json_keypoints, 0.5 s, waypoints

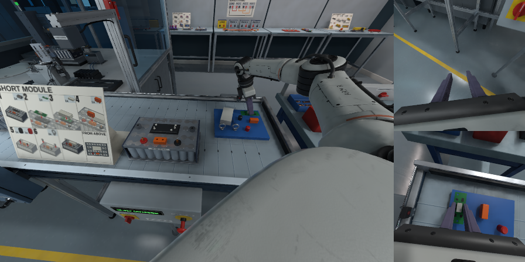R 447 -649 887, -24 -30 -92, -78 62 0, 23. L 234 359 585, 64 0 -77, 0 -100 0, 44. Base. Head -36 45. Camera 136 -48 1330, 57 -42 -71, -59 -81 0
{"right": {"points": [475.1, -612.8, 998.2, 463.6, -662.4, 887.4, 429.5, -635.4, 887.4]}, "left": {"points": [156.4, 358.6, 677.0, 233.6, 326.7, 585.0, 233.5, 390.6, 585.0]}, "base": [0.0, 0.0, 0.000], "head": [-0.630, 0.785]}

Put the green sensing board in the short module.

{"right": {"points": [474.8, -601.5, 1018.3, 461.2, -647.8, 907.5, 437.0, -631.6, 907.5]}, "left": {"points": [156.6, 358.5, 676.9, 233.8, 326.6, 585.0, 233.7, 390.5, 584.9]}}
